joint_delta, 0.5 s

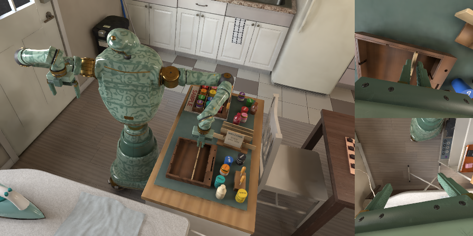R joints 135 56 -89 118 -107 139 -165, 331 -245 337, 0 0 -100, 0 100 0, 110. L joints 70 98 -76 123 115 -94 47, 315 457 59, 1 0 -100, 12 99 0, 14. Torso joints 361. Base. Camera 1227 354 1149, -71 -3 -70, -11 99 6

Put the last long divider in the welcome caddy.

R502500500499500502498500 L508602513505555484730500 T499 B500500500
